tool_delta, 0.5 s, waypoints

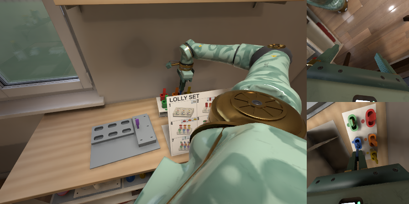R 161 415 569, 0 100 0, -12 0 99, 7. L -470 616 -275, 0 100 0, -58 0 -81, 110. Base. Head -54 43. Camera 1415, 0 68 73, 100 0 0

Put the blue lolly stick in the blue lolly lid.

R500500507500500500493 L500500500 B500500500 E500500
